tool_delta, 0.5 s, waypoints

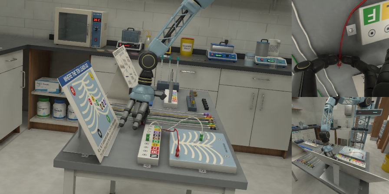R 17 493 1510, -4 99 -11, -36 -12 -92, 6, tips 0 -17 157, 30 124 158, 0 12 160, -30 124 158. Camera 1298, 2 24 97, 100 -9 0

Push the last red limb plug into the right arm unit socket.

R500503472500500500494t500505498i500496504m500493498r500493506
